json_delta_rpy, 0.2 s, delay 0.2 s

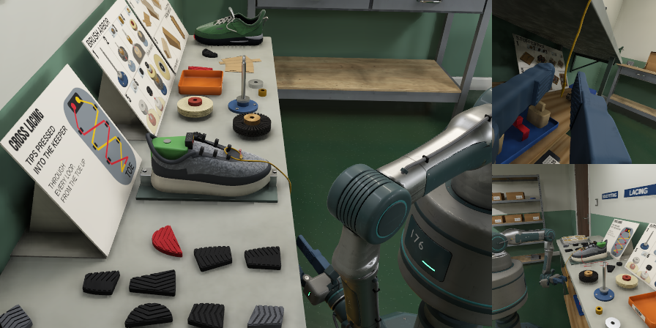R 407 -147 696, 20 -95 24, -98 -21 0, 27. Base. Camera 849 650 1502, -29 -79 -54, -94 34 2

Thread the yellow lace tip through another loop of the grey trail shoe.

{"arm": {"position": {"x": 1.8, "y": -4.9, "z": -0.4}}}
